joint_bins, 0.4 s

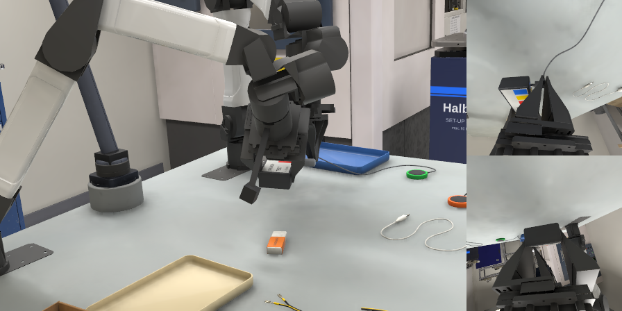R joints 47 35 75 55 46 -63, 307 100 74, -38 61 -69, -88 -47 7, 52. L joints 22 -6 118 57 83 -50, 305 214 79, 12 -18 -98, 95 29 6, 6. Camera 911 -679 392, -64 72 -27, 76 65 -7

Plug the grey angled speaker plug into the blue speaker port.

128 128 128 128 129 128 141 121 130 128 128 118 126 0
